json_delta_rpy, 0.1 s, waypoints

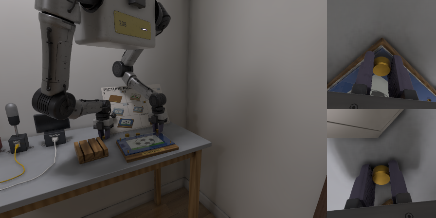R -192 29 14, 0 0 -100, 91 41 0, 24. L 48 213 41, -1 0 -100, 100 10 -1, 24. Base. Camera 567 -555 398, -51 82 -25, 85 53 0

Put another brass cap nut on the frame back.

{"right": {"position": {"x": 0.0, "y": 0.0, "z": 40.0}, "rotation": {"roll": 0.0, "pitch": 0.0, "yaw": 23.3}, "grip": 0.00}, "left": {"rotation": {"roll": 0.0, "pitch": -0.1, "yaw": -0.2}, "grip": 0.00}, "base": {"forward": 0.2, "left": 0.5, "turn_left": 0.0}}
